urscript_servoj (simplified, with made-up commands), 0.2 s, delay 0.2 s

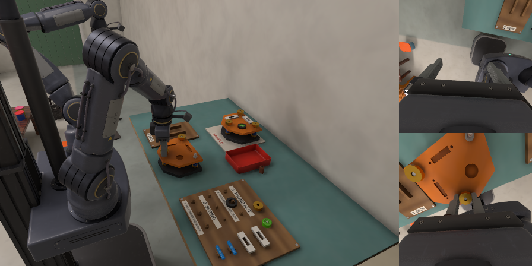R joints -37 24 -1 119 -20 51 72, 323 -40 71, 0 0 -100, -35 -93 0, 29. L joints -3 -28 -12 104 -26 99 -7, 203 382 276, 0 0 -100, 10 -100 0, 110. Torso joints 430. Base. Camera 107 -821 663, 35 77 -54, 91 -40 2
right: servoj([-0.6531, 0.4121, -0.0215, 2.0780, -0.3509, 0.8899, 1.2493])
right: rq_move(187)
left: servoj([-0.0550, -0.4891, -0.2099, 1.8166, -0.4552, 1.7341, -0.1266])
left: rq_move(0)
set_torso([0.430])
set_base([0.000, 0.000, 0.0000])

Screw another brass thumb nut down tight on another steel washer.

right: servoj([-0.8171, 0.4187, -0.2130, 2.0788, -0.2626, 0.8715, 2.0448])
right: rq_move(196)
set_base([0.000, 0.000, 0.0003])
